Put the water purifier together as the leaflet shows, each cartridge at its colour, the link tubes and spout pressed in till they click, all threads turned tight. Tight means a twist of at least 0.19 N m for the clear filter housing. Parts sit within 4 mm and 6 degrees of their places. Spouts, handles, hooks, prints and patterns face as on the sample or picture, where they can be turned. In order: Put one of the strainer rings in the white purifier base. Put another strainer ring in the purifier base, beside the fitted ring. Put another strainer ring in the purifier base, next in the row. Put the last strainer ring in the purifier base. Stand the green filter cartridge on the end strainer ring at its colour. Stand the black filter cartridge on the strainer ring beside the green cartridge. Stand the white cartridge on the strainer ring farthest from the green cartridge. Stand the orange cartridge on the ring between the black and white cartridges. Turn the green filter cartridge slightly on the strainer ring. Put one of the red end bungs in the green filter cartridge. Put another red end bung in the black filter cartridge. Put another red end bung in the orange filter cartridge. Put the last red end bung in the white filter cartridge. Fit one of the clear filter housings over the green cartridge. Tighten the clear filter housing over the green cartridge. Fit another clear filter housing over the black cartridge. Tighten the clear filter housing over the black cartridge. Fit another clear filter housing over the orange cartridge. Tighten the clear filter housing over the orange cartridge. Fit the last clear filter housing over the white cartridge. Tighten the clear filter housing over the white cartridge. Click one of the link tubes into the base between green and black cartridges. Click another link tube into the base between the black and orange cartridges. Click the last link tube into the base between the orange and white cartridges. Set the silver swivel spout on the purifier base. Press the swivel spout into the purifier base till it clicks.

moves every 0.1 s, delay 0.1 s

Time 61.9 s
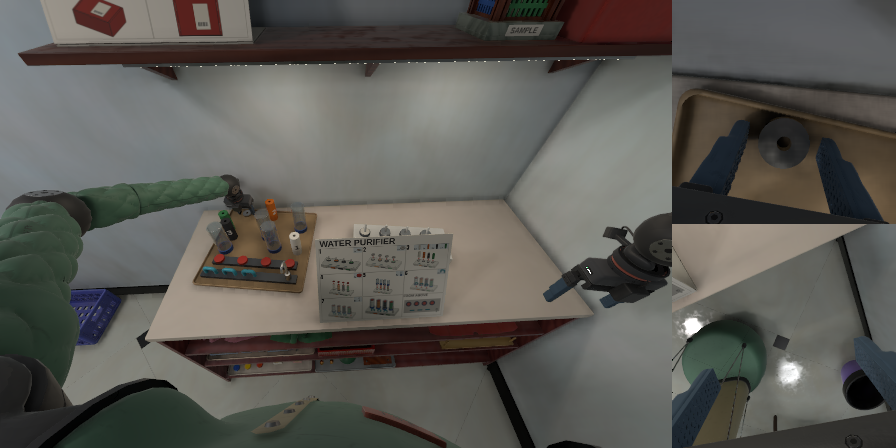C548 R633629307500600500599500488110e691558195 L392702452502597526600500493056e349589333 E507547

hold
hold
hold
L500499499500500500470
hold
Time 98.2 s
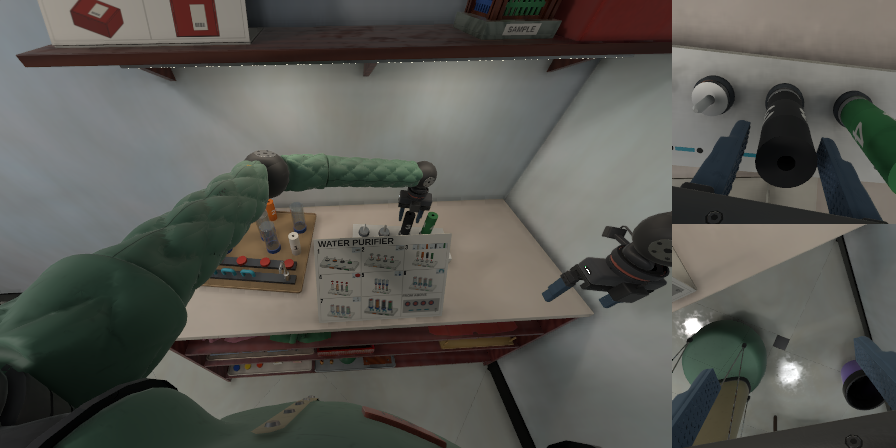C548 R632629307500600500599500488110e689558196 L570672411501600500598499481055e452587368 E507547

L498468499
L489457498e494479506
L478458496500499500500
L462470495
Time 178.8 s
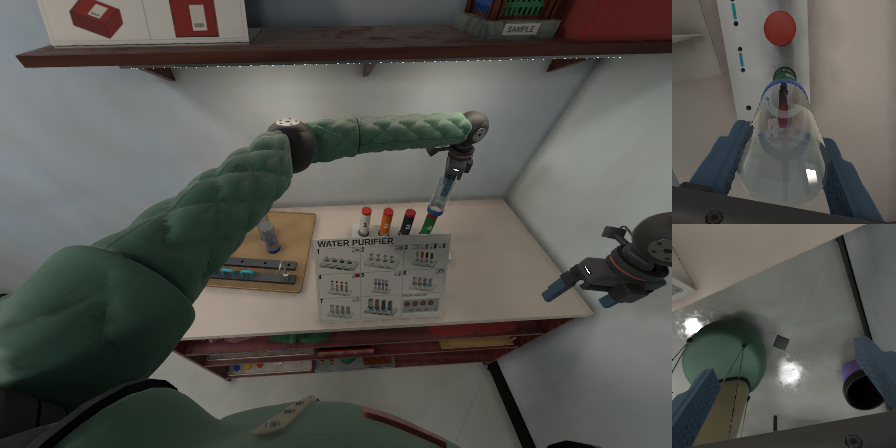C548 R632629307500600500599500488110e689558196 L591632409500600500537500593056e470568368 E507547

hold
hold
hold
L498505498
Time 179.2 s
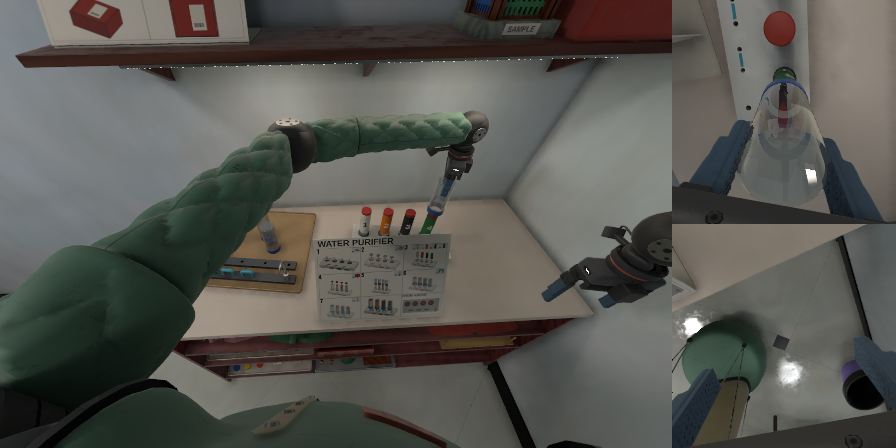C548 R631629307500600500599500488110e689558196 L591632409500600500537500593056e470568368 E507547

L498514498
L498523499
L499526499
L498531499e513518493
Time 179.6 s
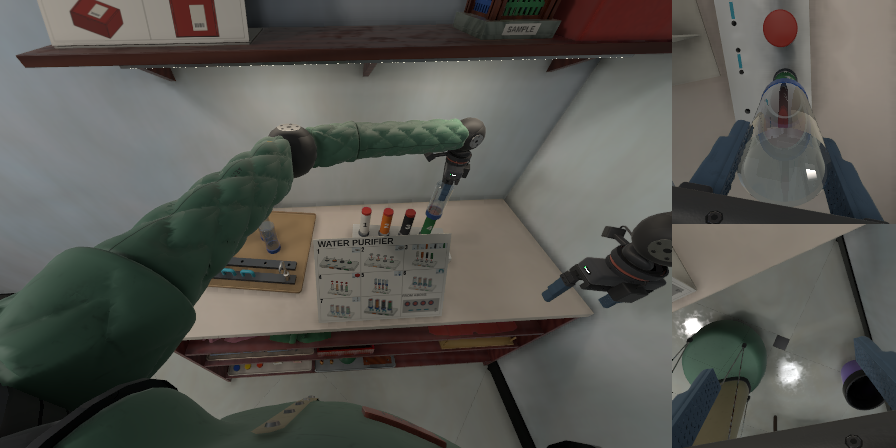C548 R632629307500600500599500488110e689558196 L591640409500600500537500593056e471573367 E507547

L498533499e515517493
L498533499
L499534499
L498531499
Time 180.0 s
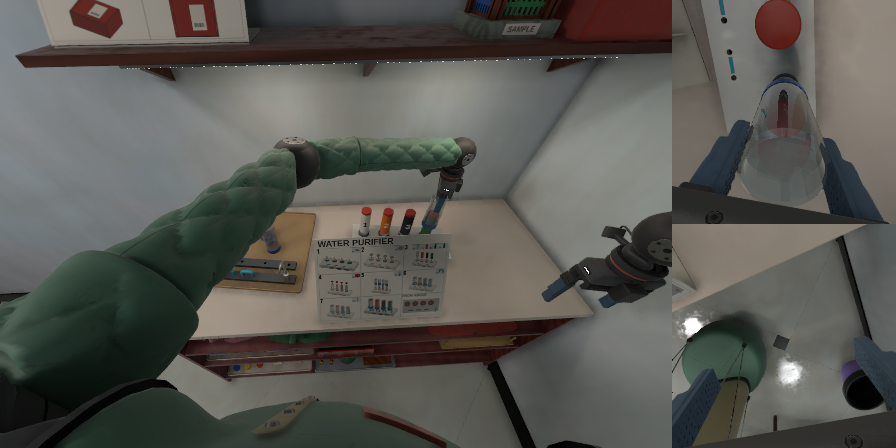C548 R632629307500600500599500488110e689558196 L591655409500600500537500593056e473581365 E507547

L499526498
L499518499
L499511499
L498508499e513505494
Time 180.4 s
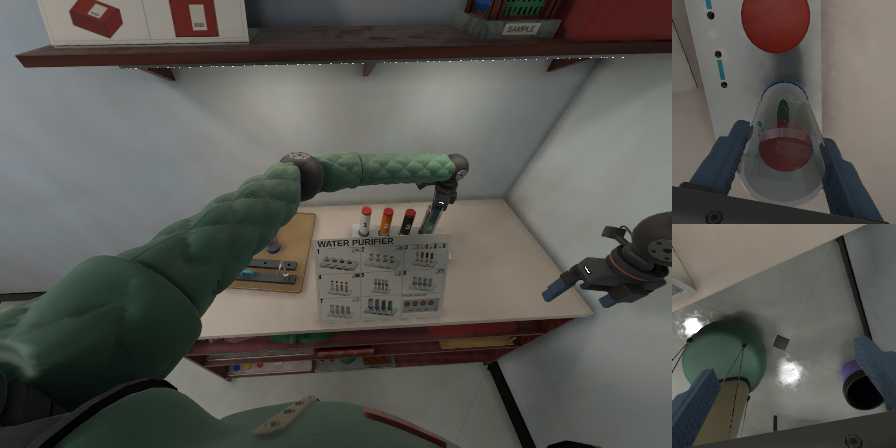C548 R631629307500600500599500488110e689558196 L591666409500600500537500593056e474586364 E507547

L498506499
L498503499
L499501497
hold
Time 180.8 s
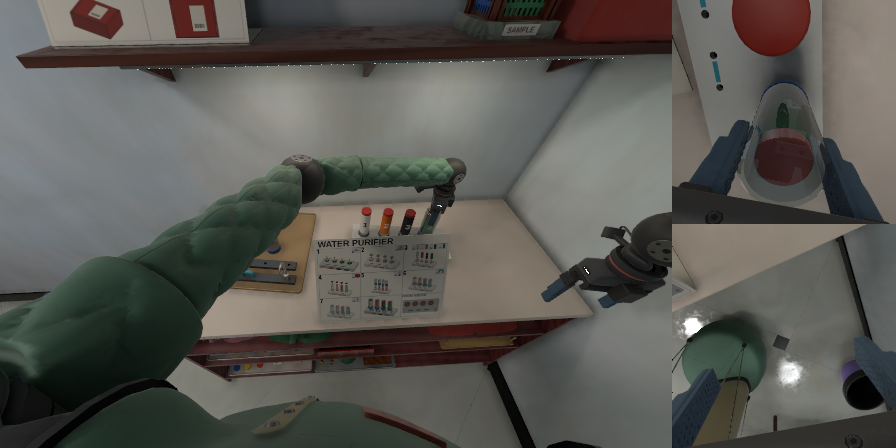C548 R632629307500600500599500488110e689558196 L591669410500600500537500593056e475587363 E507547

hold
L499501497500512500500
L498501497500526500500
L498501497500540500500e511500497
L498501497500550500500
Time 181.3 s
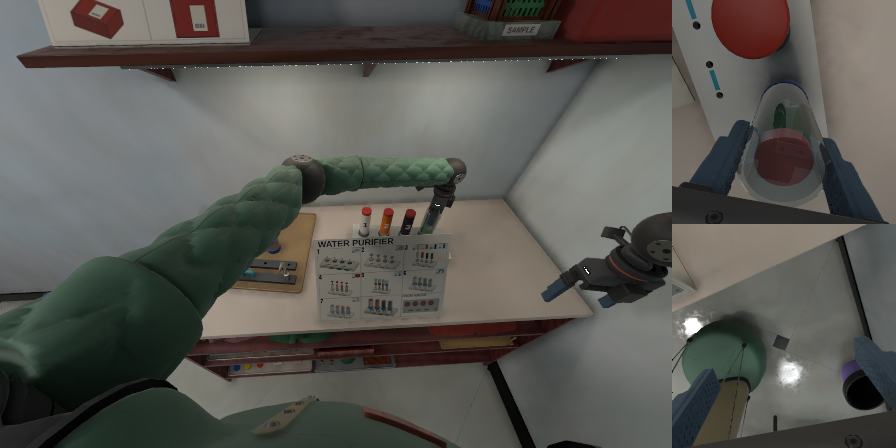C548 R632629307500600500599500488110e689558196 L591668410500600500560500580056e475586364 E507547

L499501497500554500500e512499496
L499501497500556500500
L499501497500556500500
L499501497500557500500e511501496
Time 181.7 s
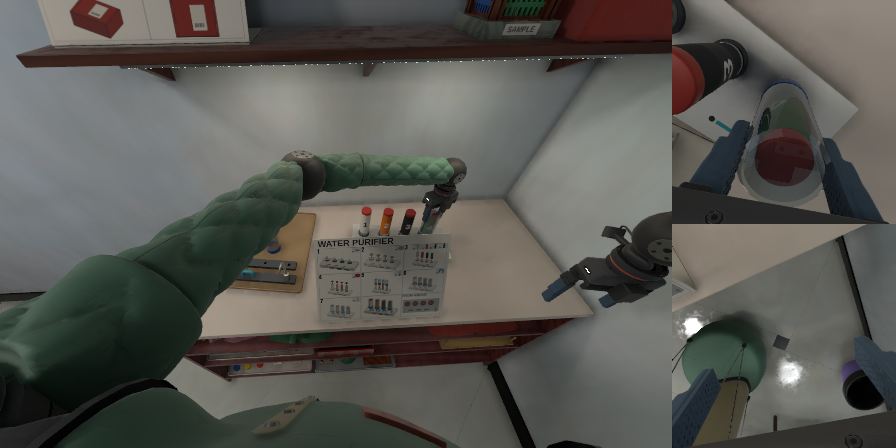C548 R632629307500600500599500488110e689558196 L591668410500600500599500514056e475584364 E507547

L499501497500556500500
L499501497500555500500e511500496
L499501497500556500500
L499501497500555500500e512501496
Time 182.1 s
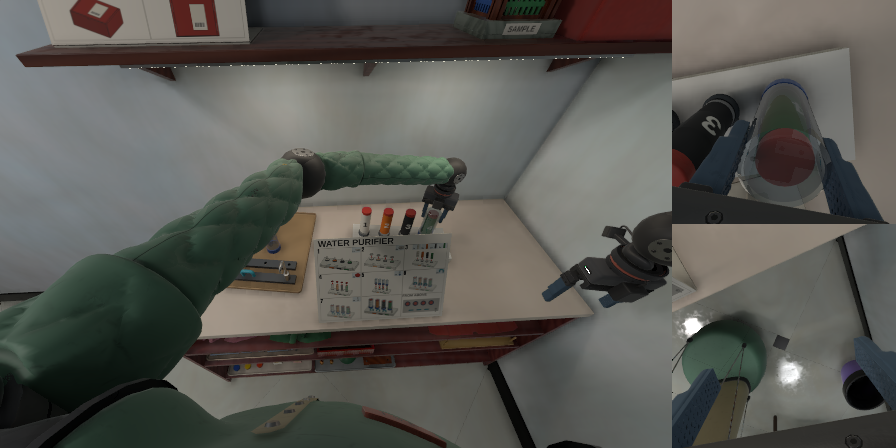C548 R632629307500600500599500488110e689558196 L591668410500600500577500437056e475582364 E507547

L499501497500556500500
L499501497500557500500
L499500497500556500500e512503496
L499500497500555500500
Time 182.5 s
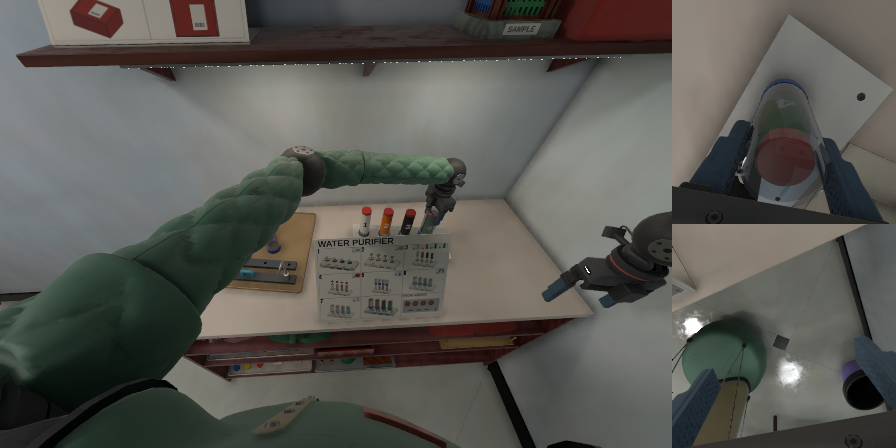C548 R632629307500600500599500488110e689558196 L591668410500600500506500400056e475581365 E507547

L499500497500556500500e512502496
L499500497500556500500
L499500497500555500500e514503496
L499500497500553500500
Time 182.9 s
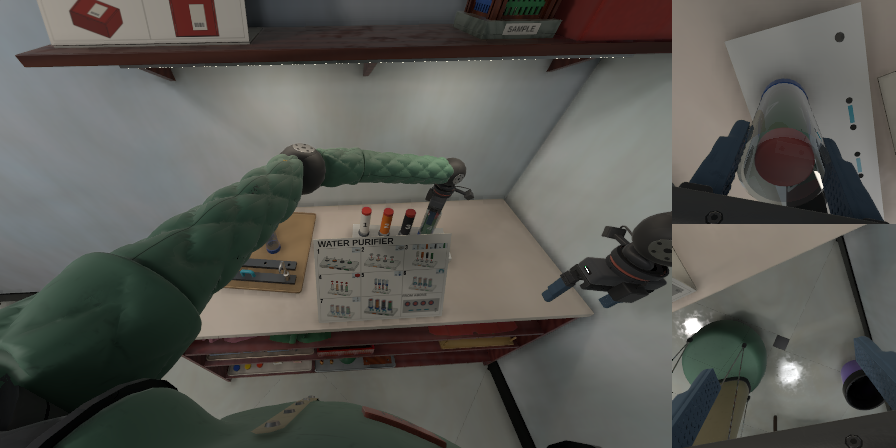C548 R632629307500600500599500488110e689558196 L591668410500600500431500428056e475580365 E507547

L499500497500546500500
L499500497500534500500e514503496
L499500497500519500500
hold
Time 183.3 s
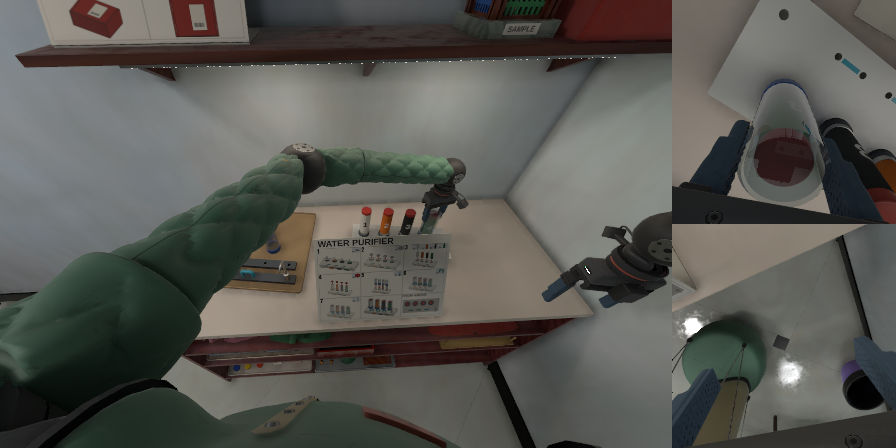C548 R632629307500600500599500488110e689558196 L591669410500600500402500478056e476579365 E507547

hold
L498498499
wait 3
L499498498500500500513
hold
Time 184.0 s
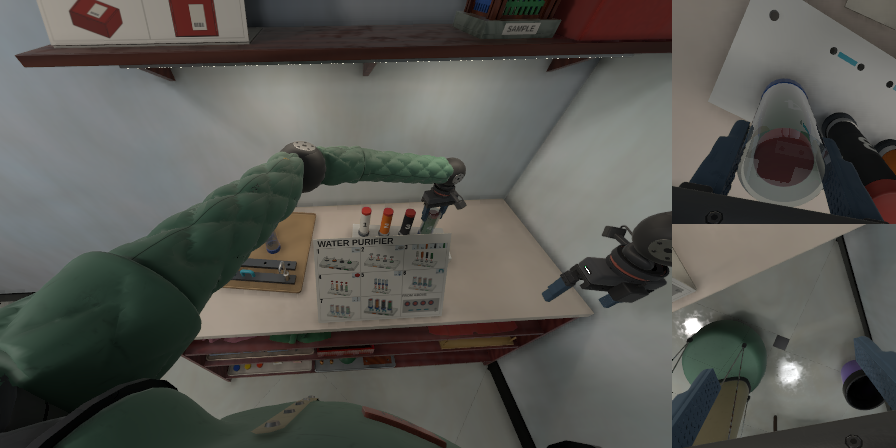C548 R631628307500600500599500488110e689558196 L591669410500600500402500481056e475579365 E507547

hold
hold
L498498499500499500500
L498499499500490500500
L499500498500478500500
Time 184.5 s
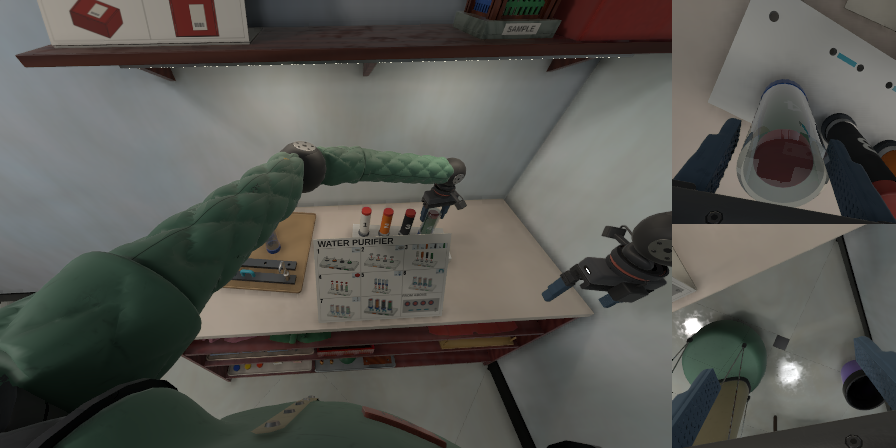C548 R631629307500600500599500488110e689558196 L591668410500600500402500478069e475579365 E507547

L499500498500464500500e512506495
L499499498500452500500
L498498499500447500500e511506495
L498498499500445500500
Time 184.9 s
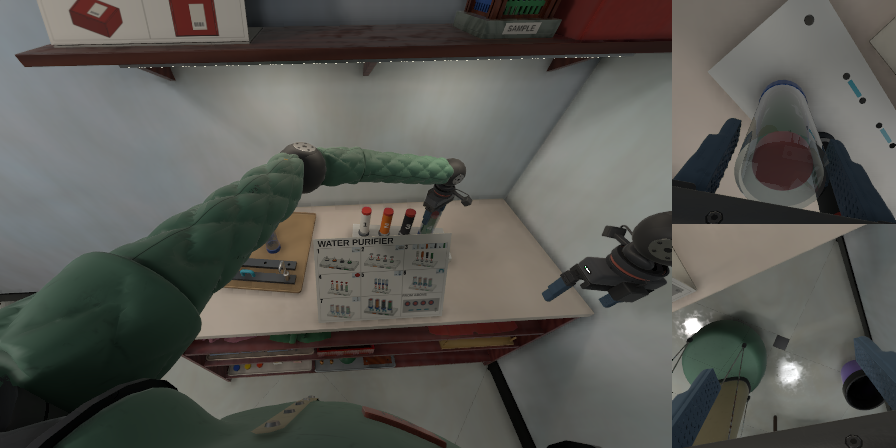C548 R631628307500600500599500488110e689558196 L591669409500600500431500428069e475580365 E507547

L498498499500445500500e511506495
L499499498500445500500
L499498499500446500500e512507495
L499499498500445500500
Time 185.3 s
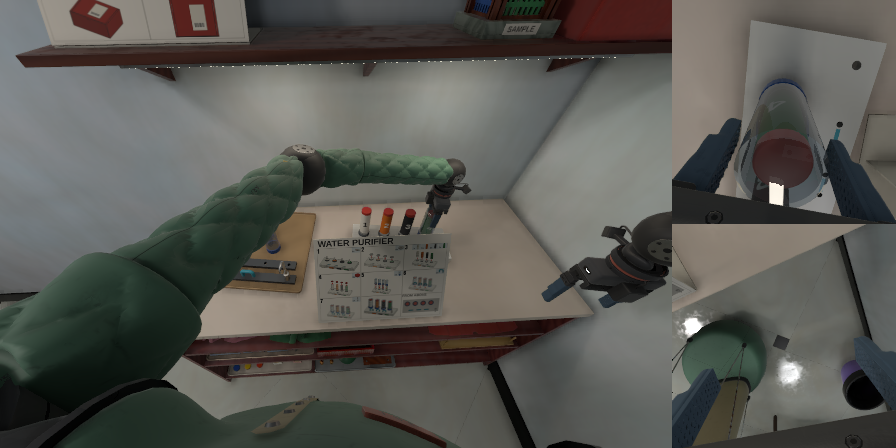C548 R631629307500600500599500488110e689558196 L591669409500600500505500400069e475582365 E507547

L499498499500445500500e511506495
L498498499500445500500
L498498499500445500500e511506495
L499499498500445500500
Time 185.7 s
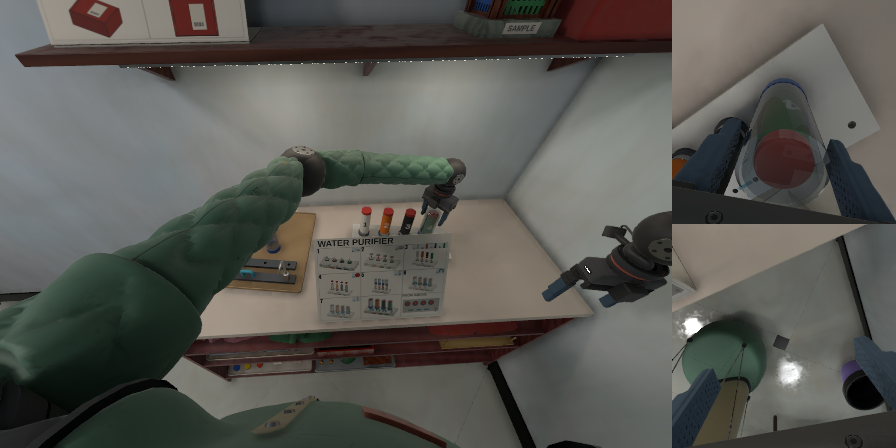C548 R631628307500600500599500488110e689558196 L591669410500600500577500437069e475582364 E507547

L499498499500446500500
L499499499500446500500e510507494
L499498499501444500500
L499498499501445500500e511506495
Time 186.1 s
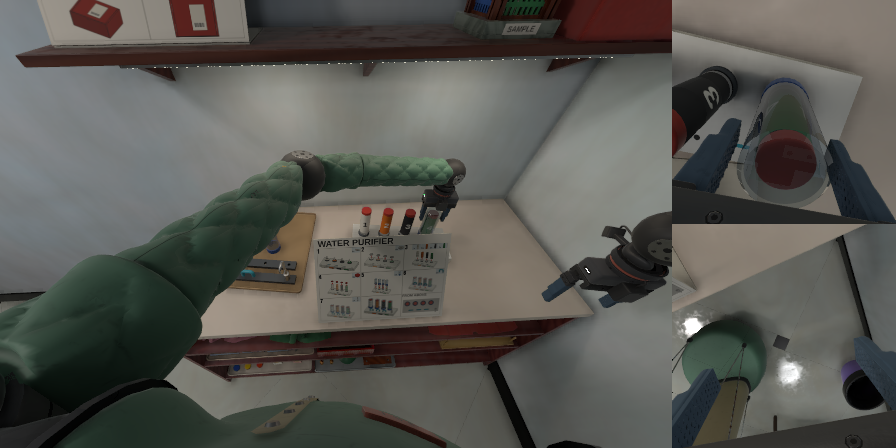C548 R632629307500600500599500488110e689558196 L591669409500600500599500513069e475584364 E507547

L499498499500446500500
L499498499500446500500e511507494
L499499498500454500500
L499498499500463500500
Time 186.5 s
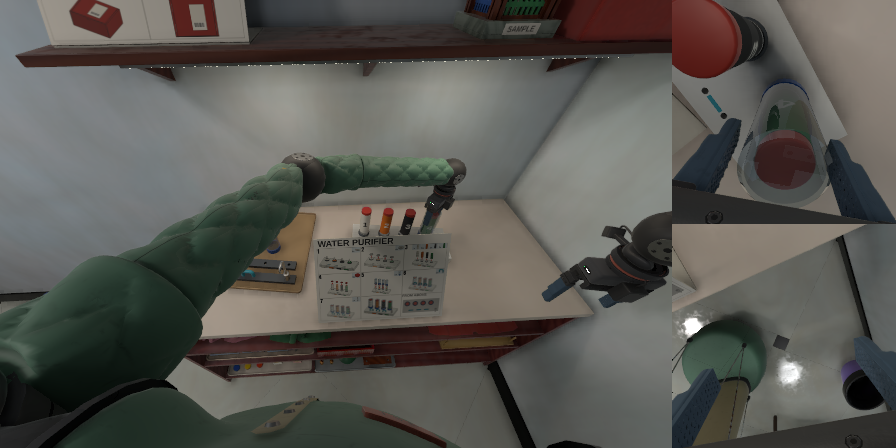C548 R631629307500600500599500488110e689558196 L591669409500600500560500580069e475586363 E507547

L499498499500479500500
L499498499501492499500
hold
L498498499500500500500
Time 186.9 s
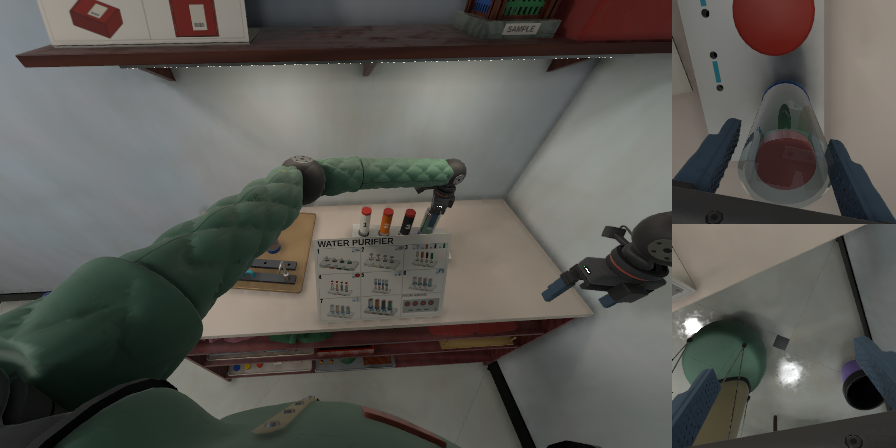C548 R631629307500600500599500488110e689558196 L591669409500600500536500593069e474587363 E507547

hold
L499498499500500500473
hold
hold
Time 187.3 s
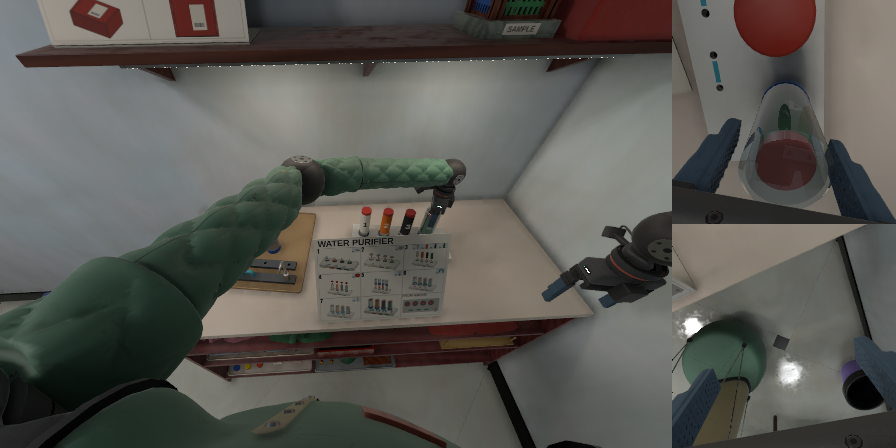C548 R632629307500600500599500488110e689558196 L591669410500600500536500593057e475587363 E507547

hold
L498498498500501500500
L498498498500510500500e511500496
L498498498500523500500
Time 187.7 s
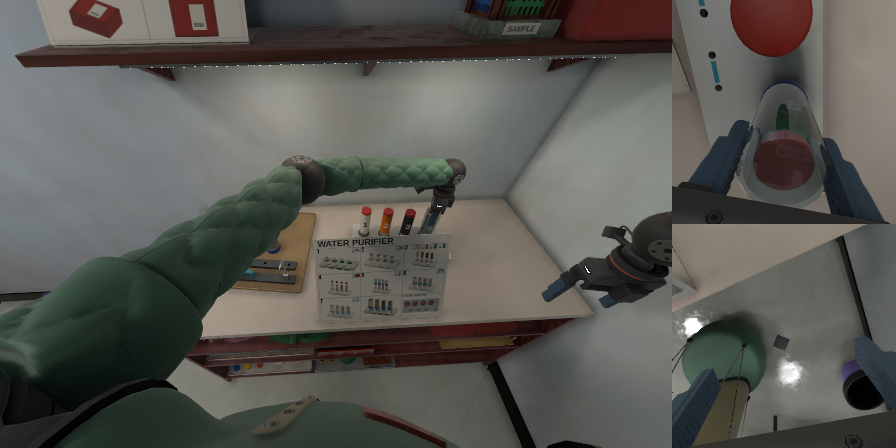C548 R631629307500600500599500488110e689558196 L591669410500600500541500591057e474587363 E507547

L498498498500538500500e513497497
L498498498500549500500
L499498498500554500500
L499498498500556500500e513499496
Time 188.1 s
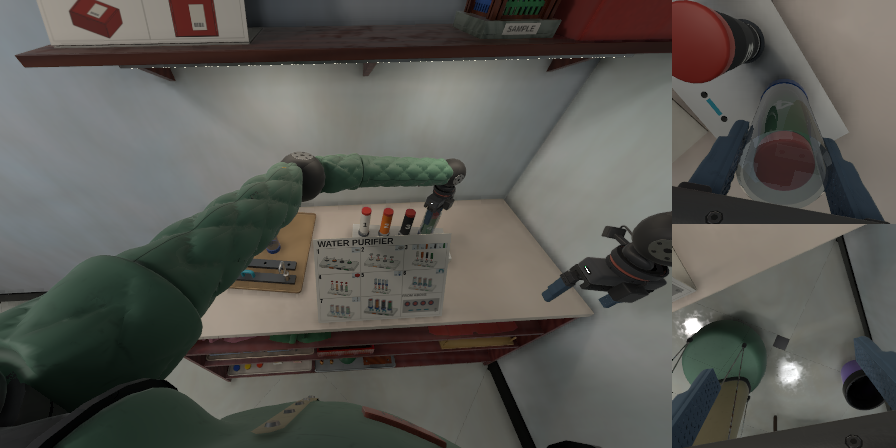C548 R631629307500600500599500488110e689558196 L591669410500600500589500546057e475585364 E507547

L498498498500555500500
L498498498500555500500
L499498498500554500500e512500496
L499498498500556500500
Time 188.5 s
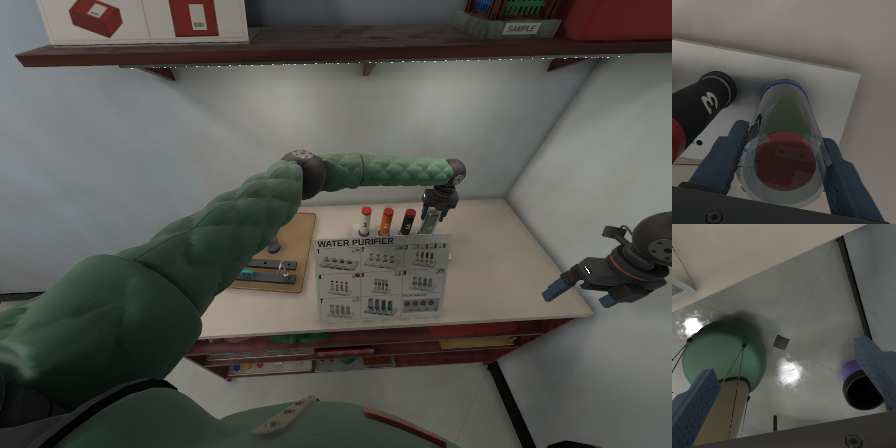C548 R631628307500600500599500488110e689558196 L591669409500600500594500467057e475583364 E507547

L499498498500556500500e513499496
L499498498500555500500
L499498498500555500500
L499498498500555500500e513501496
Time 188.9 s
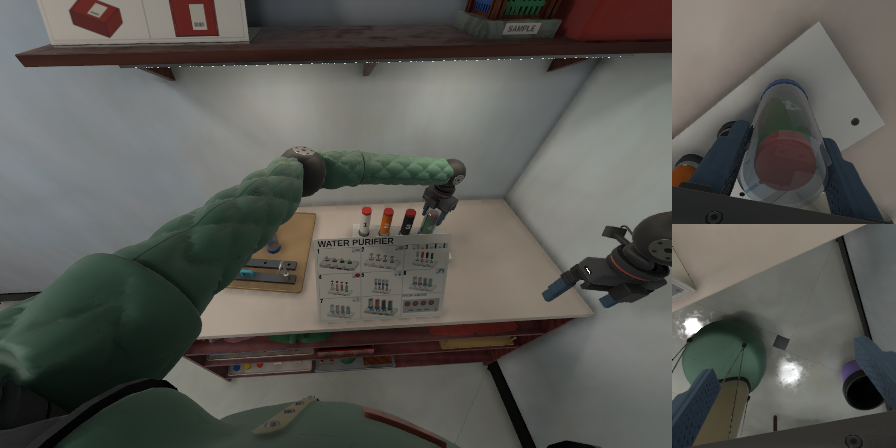C548 R632628307500600500599500488110e689558196 L591669410500600500540500408057e475582364 E507547

L499498498500556500500
L499498498500555500500
L499498498500555500500e511503495
L499498498500555500500
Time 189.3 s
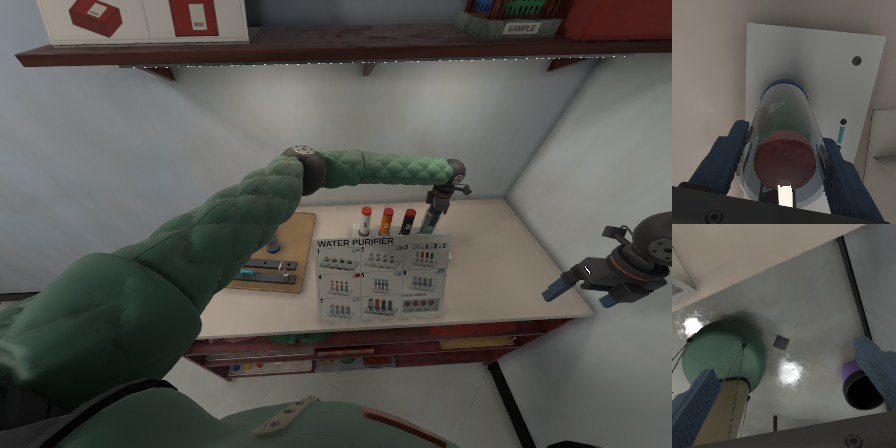C548 R632628307500600500599500488110e689558196 L591669410500600500460500409057e475581364 E507547

L499498498500555500500e514501496
L499498498500554500500
L499498497500546500500
L499498497500536500500e514503496
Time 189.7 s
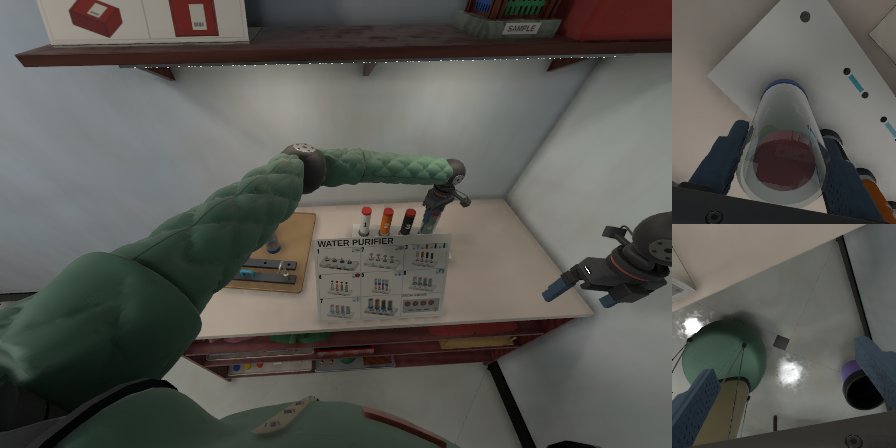C548 R631628307500600500599500488110e689558196 L591669410500600500407500463057e475580365 E507547

L499498497500522500500
hold
hold
L498498498500500500500
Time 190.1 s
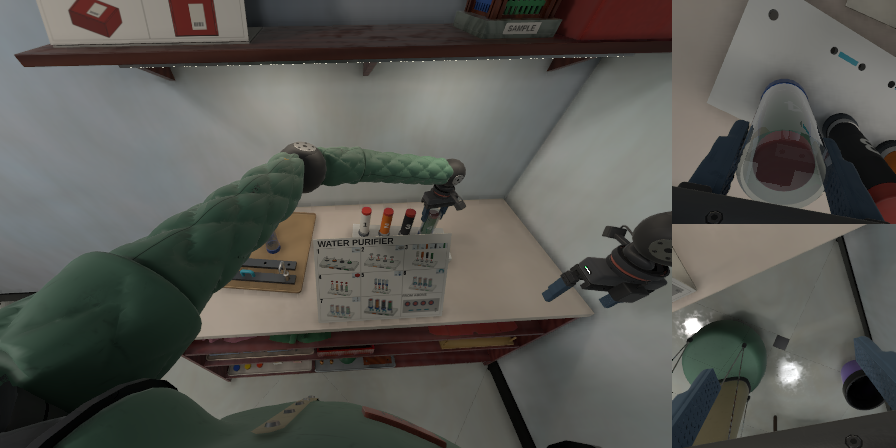C548 R631628307500600500599500488110e689558196 L591669410500600500402500482057e476579365 E507547

hold
hold
hold
L499498498500499500512
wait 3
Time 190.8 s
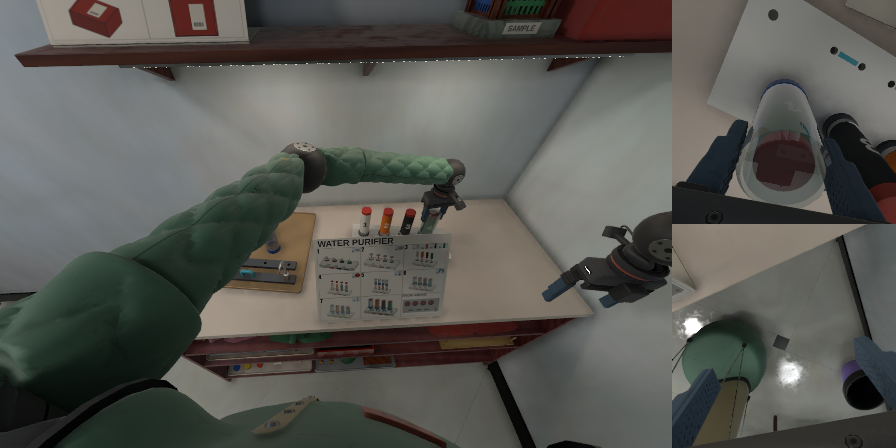C548 R631628307500600500599500488110e689558196 L591669410500600500402500481069e476580365 E507547

hold
L498498499500492500500
L498498499500480500500
L498498499500466500500e511507495
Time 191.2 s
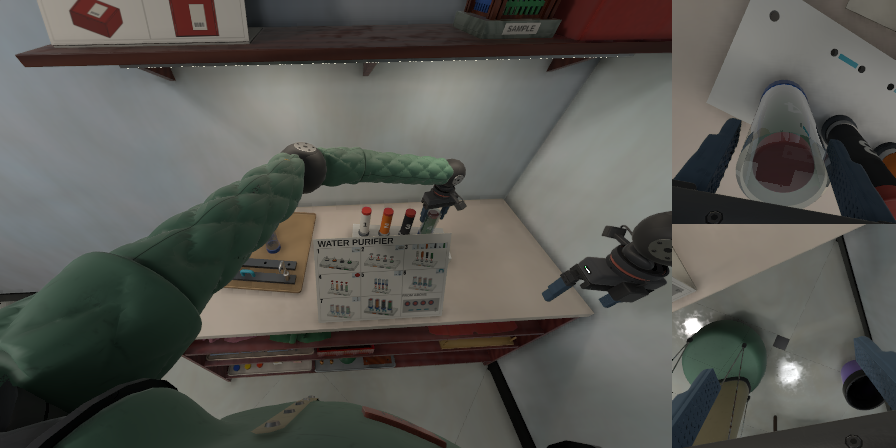C548 R631628307500600500599500488110e689558196 L591669410500600500404500473069e475580365 E507547

L499498498500454500500
L499498498500447500500e512505495
L498499499500445500500
L498498499500445500500e510506495
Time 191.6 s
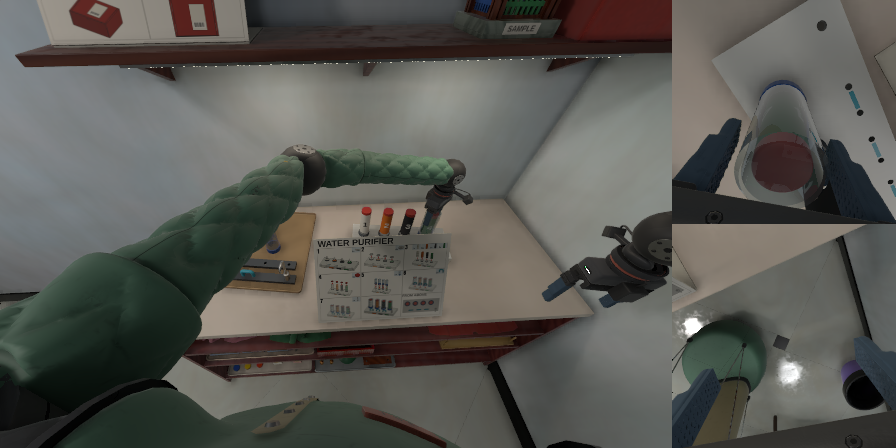C548 R631628307500600500599500488110e689558196 L591669410500600500444500417069e475581365 E507547

L498499498500446500500
L499498499500446500500e512505495
L499499499500445500500
L499498499500444500500
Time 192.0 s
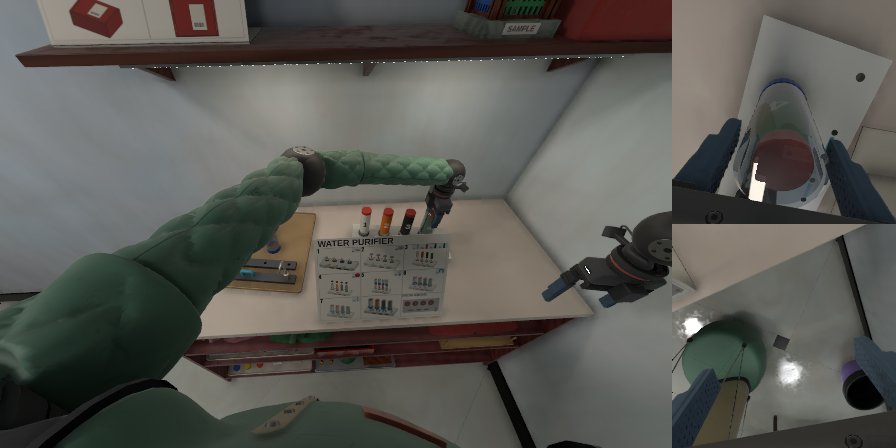C548 R632628307500600500599500488110e689558196 L591669410500600500521500402069e475582364 E507547

L499499498500444500500e512506495
L499498499500446500500
L499497499500446500500
L498498498500445500500e510508495
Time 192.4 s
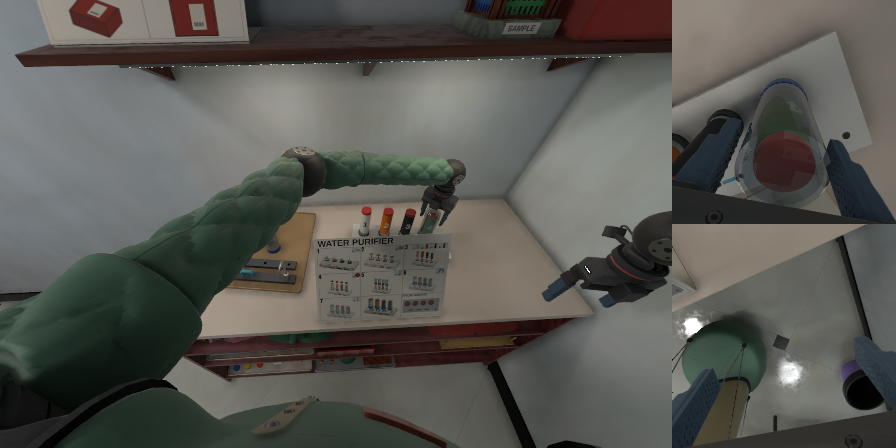C548 R631628307500600500599500488110e689558196 L591669410500600500586500449069e475583364 E507547

L499498499501444500500
L499498500501446500500e512505495
L499498499500446500500
L499497499500445500500
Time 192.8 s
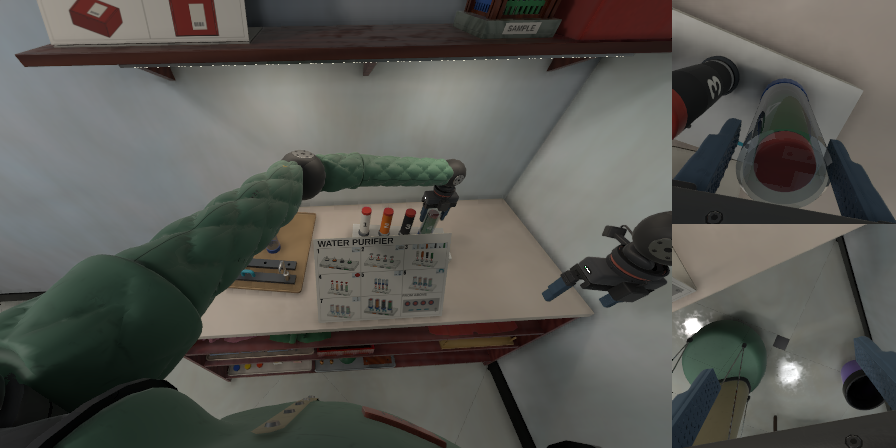C548 R631628307500600500599500488110e689558196 L591669410500600500596500529069e475584364 E507547

L499499498500445499500e510508495
L499499499500451500500
L499498500500461500500
L499498498500476500500
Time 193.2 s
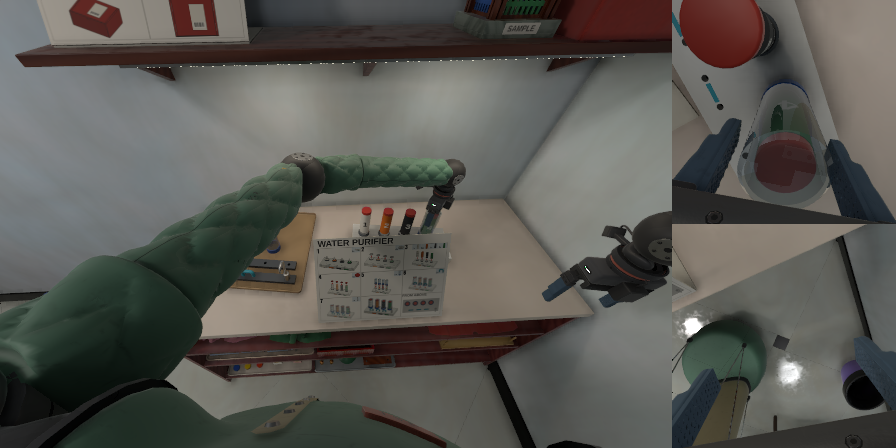C548 R631628307500600500599500488110e689558196 L591669410500600499550501587069e475587363 E507547

hold
L499498499501498500500
hold
L498498499500500500473
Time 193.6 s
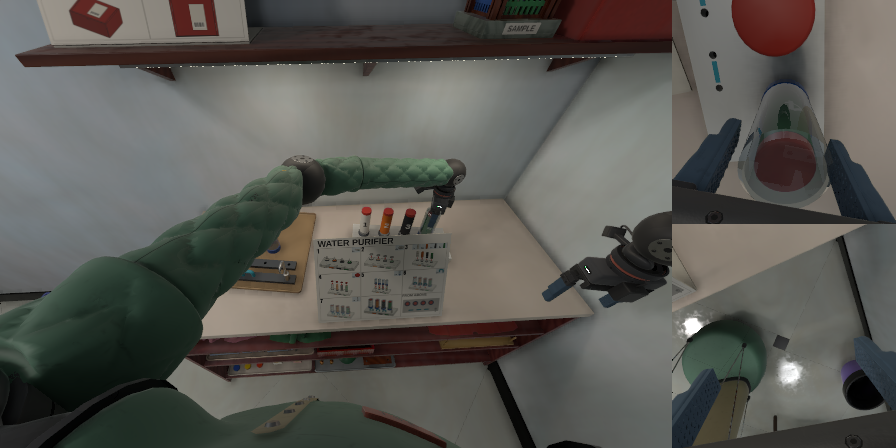C548 R631628307500600500599500488110e689558196 L591670410500600500536500593069e475587363 E507547

L498498499
hold
hold
hold
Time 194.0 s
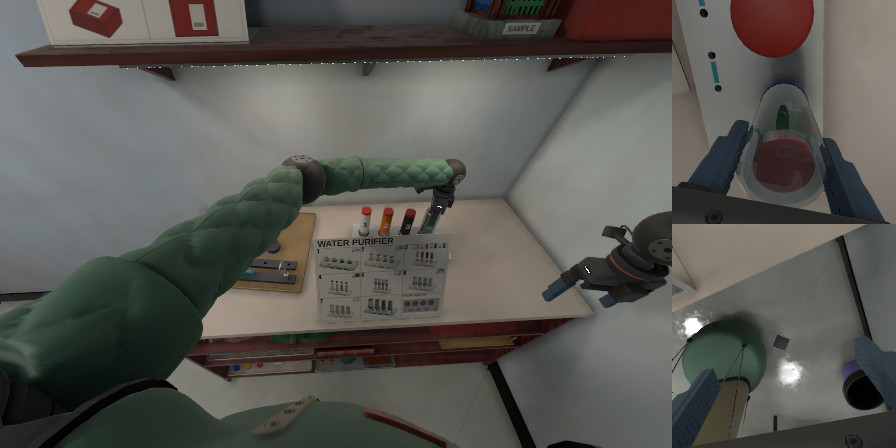C548 R631628307500600500599500488110e689558196 L591669410500600500536500593057e475587363 E507547

L499498498500508500500
L499498498500520500500e512499496
L499499498500533500500
L499499498500544500500
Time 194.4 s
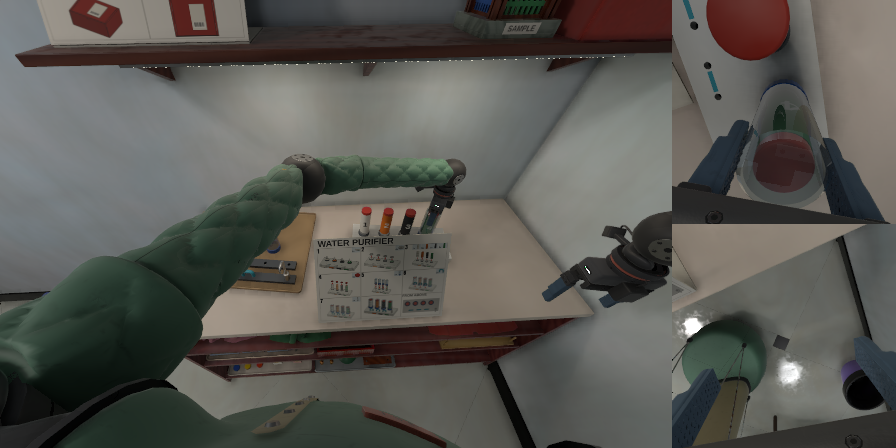C548 R632628307500600500599500488110e689558196 L591669410500600500561500580057e475586363 E507547

L499499498500550500500e511499496
L499499498500553500500
L499499498500553500500e512499496
L499499498500551500500
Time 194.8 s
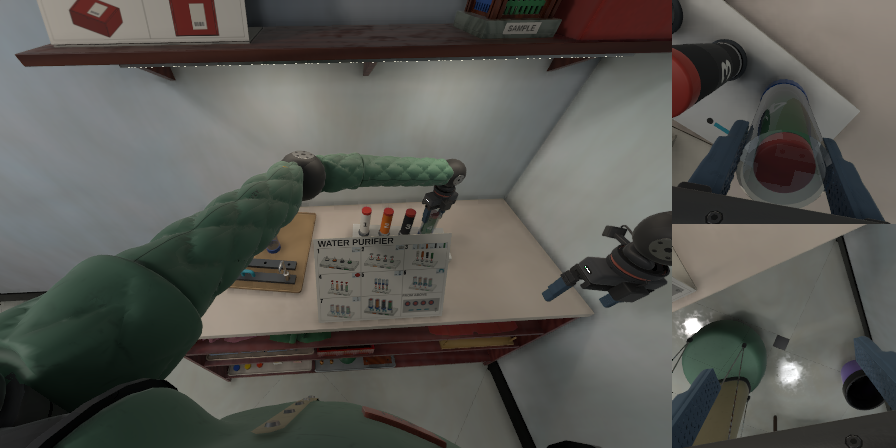C548 R632628307500600500599500488110e689558196 L591669410500600500599500516057e475584364 E507547

L499499498500552500500e512501496
L499499498500553500500
L499500498500553500500e512501496
L499500498500552500500
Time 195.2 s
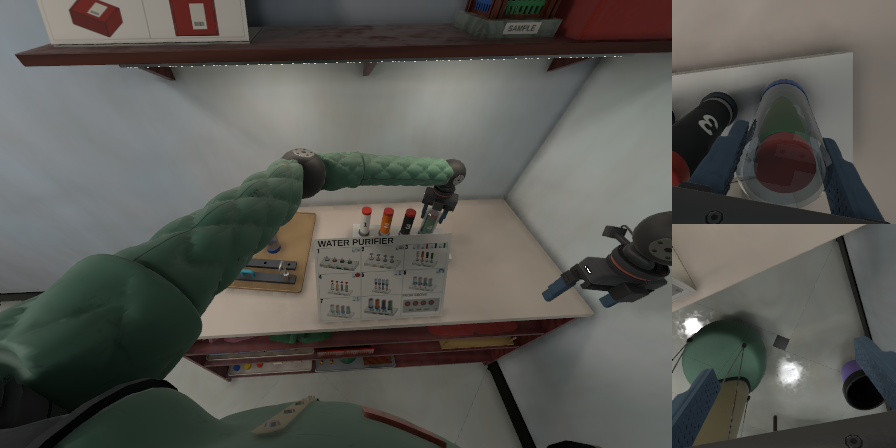C548 R632628307500600500599500488110e689558196 L591669410500600500581500442057e475582364 E507547

L499500498500553500500
L499500498500552500500e511503495
L499500498500551500500
L499500498500552500500e514501496
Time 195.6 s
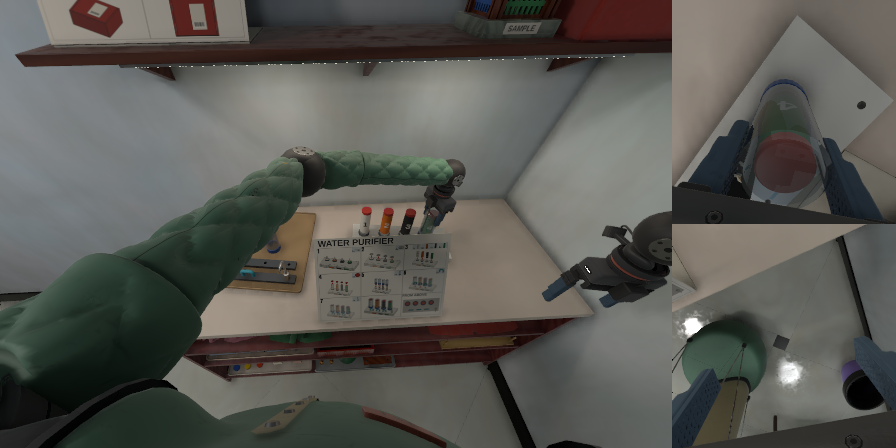C548 R632628307500600500599500488110e689558196 L591670410500600500517500401057e475582364 E507547

L499500498500553500500
L499500498500552500500
L499500498500552500500e512504495
L499500498500552500500
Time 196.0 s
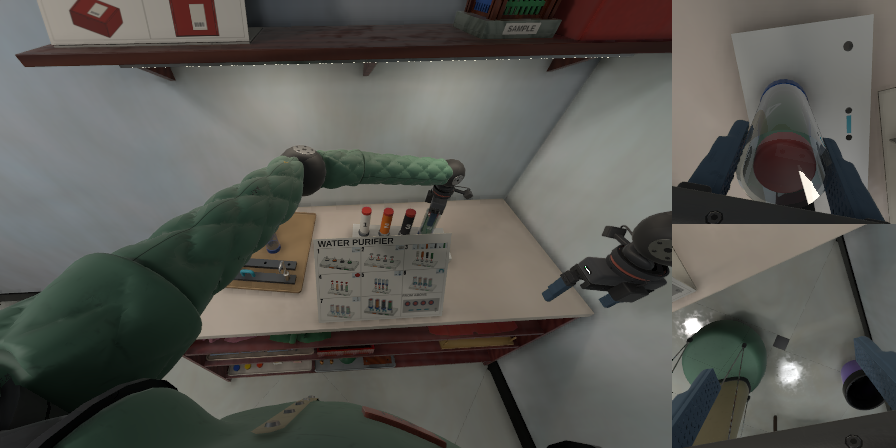C548 R632628307500600500599500488110e689558196 L591670410500600500442500418057e476581365 E507547

L499501498500548500500e513503495
L499501498500541500500
L499501498500532500500
L499501498500526500500
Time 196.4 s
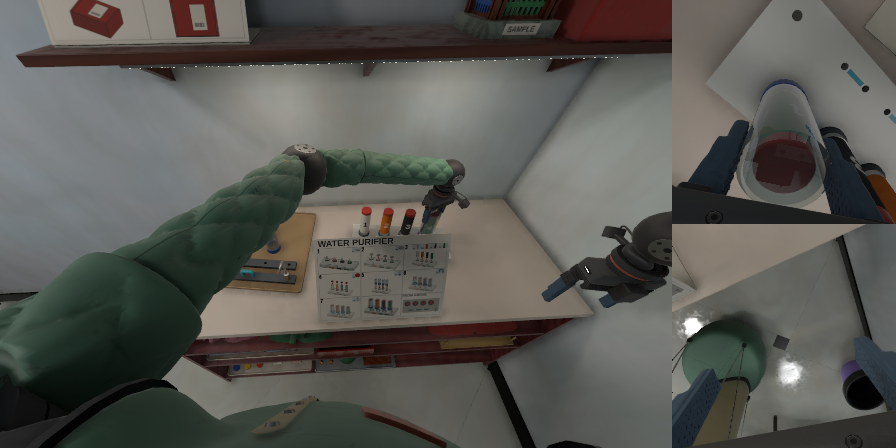C548 R632629307500600500599500488110e689558196 L591670410500600500406500467057e476581365 E507547

L499500498500517500500
hold
hold
L499500498500501500515
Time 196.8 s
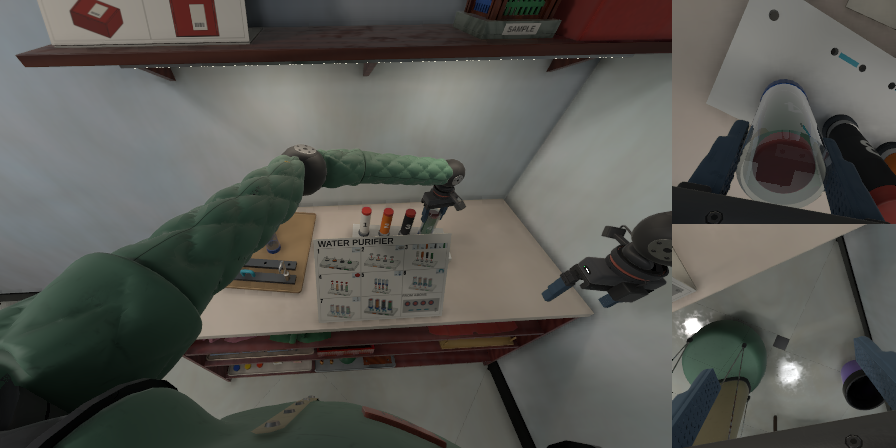C548 R632629307500600500599500488110e689558196 L591670410500600500402500481057e476581365 E507547

hold
L499498498e512501496
hold
hold
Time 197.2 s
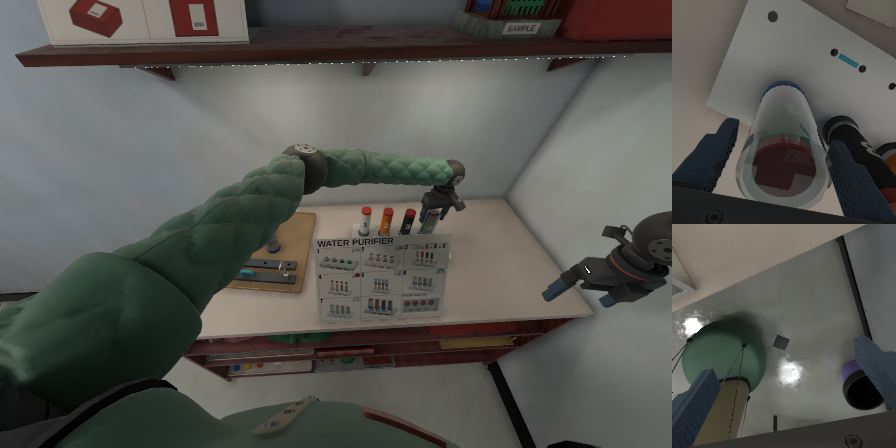C548 R632628307500600500599500488110e689558196 L591670410500600500402500482072e476580365 E507547

L498498499
hold
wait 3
L499484499500499500500
L498469499500497500500
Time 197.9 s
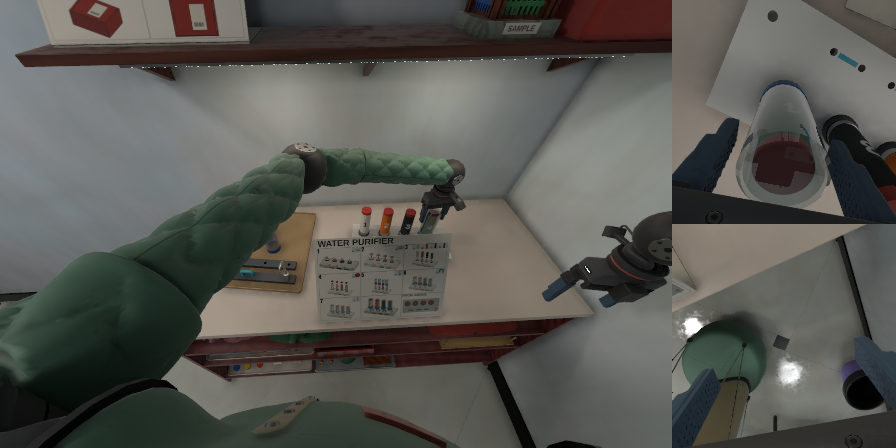C548 R631628307500600500599500488110e689558196 L591670410500600500402500481072e476579365 E507547

L494461498500491500500
L489463496500485500500e496482505
L481465495500481500500
L475471494500481500500
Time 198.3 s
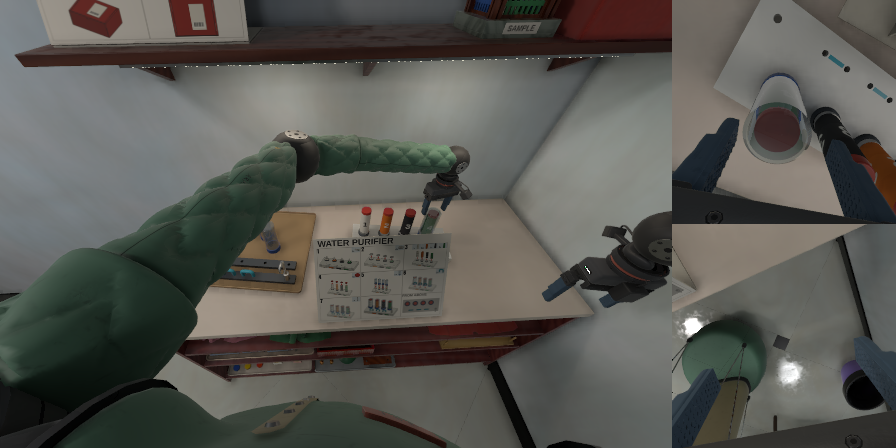C548 R631628307500600500599500488110e689558196 L588654409500600500406500466072e468569369 E507547

L473480494500482500500
L473485494500481500500
L472490493499481500500
L469492492499481500500e476498503
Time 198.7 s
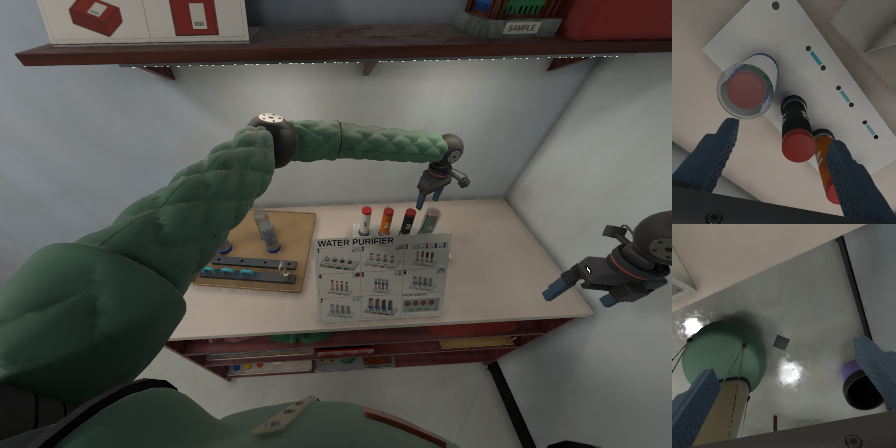C548 R632628307500600500599500488110e689558196 L577646407500600500420501440072e455566372 E507547

L466495491500482500500e474498503
L463496491500482500500e471500502
L459499490499482500500e470502502
L458500490499482500500e469501501
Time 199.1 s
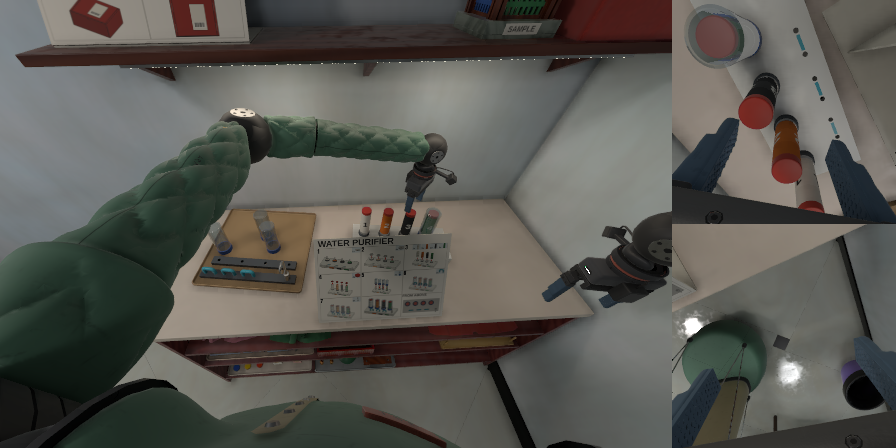C548 R632629307500600500599500488110e689558196 L562645403501600500440501420072e438564373 E507547

L456502490500481501500
L454501491500481500500
L454502492500482500500
L452502492499482500500e463502495
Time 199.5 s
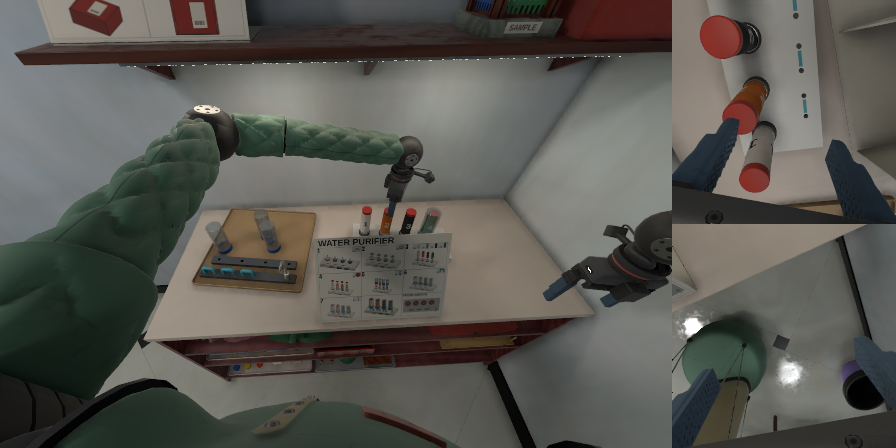C548 R632628307500600500599500488110e690558196 L543646400500600500464501407072e419564372 E507547

L451502493499481500500e461501493
L451502494500481500500e462501492
L450503494500481500500
L450503495500482500500
